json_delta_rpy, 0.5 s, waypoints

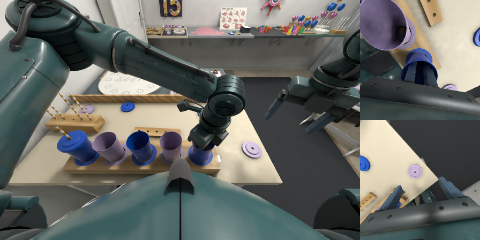R 338 -316 1031, 0 0 -100, -50 -86 0, 94. L 310 -67 952, 9 9 -99, 71 -70 1, 19. Base. Head 0 48. Camera 108 0 1295, 67 0 -74, 0 -100 0

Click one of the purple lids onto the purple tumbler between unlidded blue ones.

{"right": {"position": {"x": 5.7, "y": 23.0, "z": -100.4}, "rotation": {"roll": 0.1, "pitch": -0.1, "yaw": 0.0}}, "left": {"position": {"x": 19.8, "y": 22.5, "z": 70.3}, "rotation": {"roll": -0.6, "pitch": 0.5, "yaw": 0.0}}, "base": {"forward": 0.1, "left": 0.0, "turn_left": 0.0}, "head": {"pan": 0.1, "tilt": -0.1}}
